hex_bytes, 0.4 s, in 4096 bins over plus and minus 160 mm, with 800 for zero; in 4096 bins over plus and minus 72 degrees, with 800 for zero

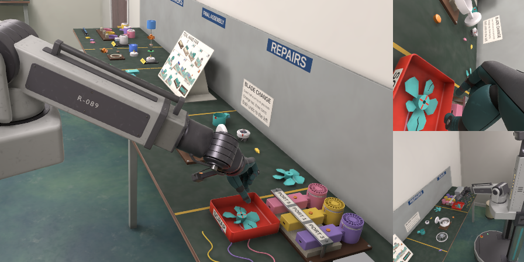R 179 620 904, 49 87 -4, 7 1 100, 18, tips 15 22 122, 15 73 123, 6 36 86, -8 32 78, -18 31 69. Base. Camera 712, 3 44 90, 100 -7 0

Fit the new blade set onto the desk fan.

54EB177657737F0716D018008008008008008008008008008008008007FD80880E800800800
